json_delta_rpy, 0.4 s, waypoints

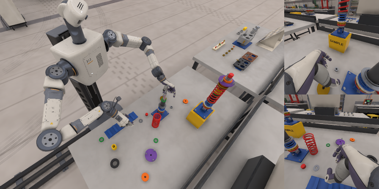R 464 -117 123, 25 52 -82, 91 -42 0, 26, tips 16 18 106, 16 76 107, 6 44 75, -10 40 66, -22 39 59. L 619 223 124, 29 -50 -82, -87 -50 0, 48, tips 15 -4 124, 15 -90 126, 6 -44 74, -10 -40 66, -21 -39 59. Base. Camera 721 -455 987, -28 54 -80, 87 49 3

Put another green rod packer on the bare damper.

{"right": {"position": {"x": -92.5, "y": -132.2, "z": -62.1}, "rotation": {"roll": 0.0, "pitch": 0.1, "yaw": 0.0}, "thumb": {"thumb_x": 0.1, "thumb_y": 0.8, "thumb_z": -0.5}, "index": {"index_x": 0.0, "index_y": -0.4, "index_z": -0.4}, "middle": {"middle_x": 0.0, "middle_y": -0.7, "middle_z": -0.5}, "ring": {"ring_x": -0.1, "ring_y": 0.8, "ring_z": -0.8}, "little": {"little_x": 0.4, "little_y": 0.4, "little_z": -0.3}}, "left": {"position": {"x": 0.1, "y": 0.1, "z": 0.2}, "grip": 0.51, "thumb": {"thumb_x": 0.3, "thumb_y": 0.6, "thumb_z": 0.0}, "index": {"index_x": 0.0, "index_y": -0.6, "index_z": 0.0}, "middle": {"middle_x": 0.0, "middle_y": 0.0, "middle_z": -0.4}, "ring": {"ring_x": -0.1, "ring_y": -0.3, "ring_z": -0.2}, "little": {"little_x": 0.2, "little_y": -0.5, "little_z": -0.3}}}
